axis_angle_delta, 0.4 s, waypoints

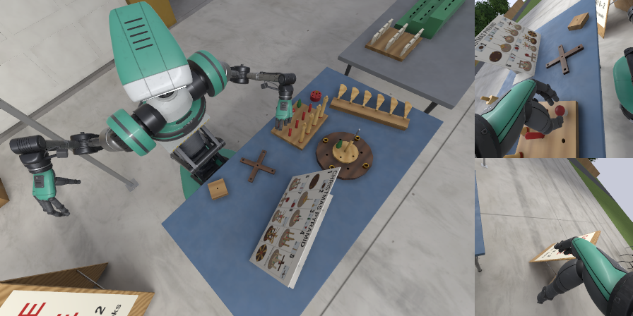R 111 -508 1075, 0 0 -100, 67 -74 0, 96, tips 15 -12 123, 21 106 124, 4 106 125, -13 107 122, -28 104 102. L 372 347 831, -1 0 -100, -56 83 0, 31, tips 15 -23 124, 24 -70 125, 7 -69 125, -10 -40 66, -21 -39 59. Base. Camera 769 -191 1744, -41 25 -88, 71 69 -13

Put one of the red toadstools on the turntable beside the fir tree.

right position: 0.0 0.0 0.0; thumb: 0.0 0.0 0.0; index: 0.0 0.0 0.0; ring: 0.0 0.0 0.0
left position: 0.0 0.0 -1.5; rotation: -0.53 -0.79 0.30 0.1; gripper: 2.0; thumb: 0.0 -0.5 0.0; index: 0.0 0.6 0.0; middle: 0.0 0.8 0.0; ring: 0.0 0.0 0.0; little: 0.0 0.0 -0.1
base: 0.0 0.0 0.0
